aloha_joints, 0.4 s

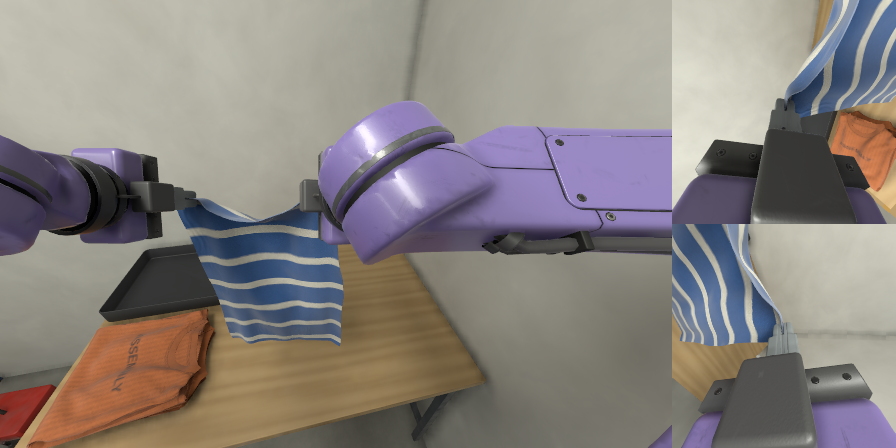R joints 159 37 77 122 -62 -88 25, 419 -52 1406, 87 10 -48, 49 -9 87, 2. L joints 167 56 59 124 -66 -74 -10, 465 163 1403, 86 -16 -49, -48 9 -87, 2. Torso joints 831. Base. Head -10 35. Camera 125 -15 1566, 81 -14 -57, -17 -98 0
[2.920, 0.979, 1.030, 2.169, -1.155, -1.289, -0.182, 0.02, 2.783, 0.640, 1.335, 2.121, -1.087, -1.528, 0.433, 0.02, 0.831, 0.000, 0.000, 0.000, -0.175, 0.612]

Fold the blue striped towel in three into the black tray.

[2.941, 0.991, 1.034, 2.185, -1.141, -1.305, -0.173, 0.03, 2.801, 0.642, 1.343, 2.132, -1.068, -1.539, 0.443, 0.05, 0.831, 0.087, 0.000, -0.003, -0.175, 0.613]
